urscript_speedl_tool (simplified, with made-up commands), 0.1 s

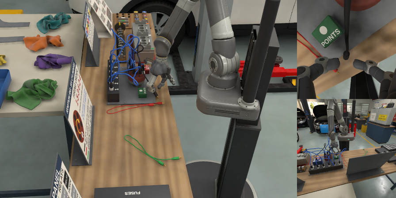R 81 1128 1608, -9 99 -11, 61 14 78, 28, tips 0 -26 158, 30 124 157, 0 25 160, -30 123 159. Base. Camera 1171, 2 60 80, 100 -3 0

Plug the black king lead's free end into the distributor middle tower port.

speedl(in_tool([0.021, 0.009, 0.066, 0.00, 0.00, 0.00]), a=5)
rq_move(208)
set_thumb([0.000, 0.000, 0.000])
set_index([0.000, 0.000, 0.000])
set_middle([0.000, 0.000, 0.000])
set_ring([0.000, 0.000, 0.000])
set_base([0.000, 0.000, 0.00])
